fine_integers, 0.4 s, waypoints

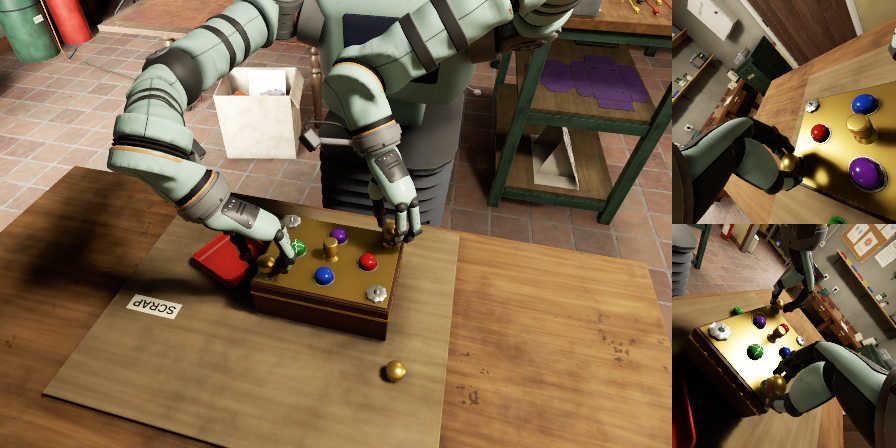R 608 -78 114, 0 -1 -100, -9 100 -1, 22, tips 13 22 105, 21 57 106, 6 57 105. L 507 73 115, 0 1 -100, -63 -77 0, 22, tips 11 -21 104, 21 -56 105, 6 -57 105. Base. Camera 946 119 558, -68 -20 -70, -26 97 -2
60759,-7754,11448,-1355,31364,-122,2212,1262,2206,10453,2149,5663,10587,557,5693,10536,50733,7258,11504,-29539,10549,70,2241,1149,-2135,10415,2080,-5582,10506,551,-5691,10482,0,0,0

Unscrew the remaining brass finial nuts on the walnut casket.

60515,-7775,11488,12251,28901,-67,2669,1263,2006,10457,2049,5963,10587,558,5931,10535,50636,7259,11514,-22242,22144,24,2543,1127,-2067,10420,2084,-5848,10507,551,-5826,10485,11,-2,-1
